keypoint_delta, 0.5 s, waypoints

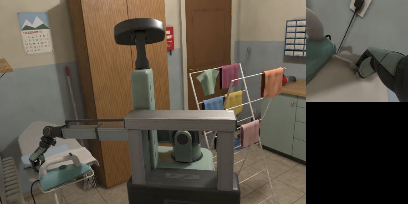R -728 761 1320, 5 100 -1, -84 3 -54, 0, tips 14 42 123, 17 59 123, 6 44 69, -10 40 61. Camera 1656, -2 28 96, 100 7 0

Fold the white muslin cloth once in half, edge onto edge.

R501502500498500501498500501t503517493i501488496m500500495r500501496
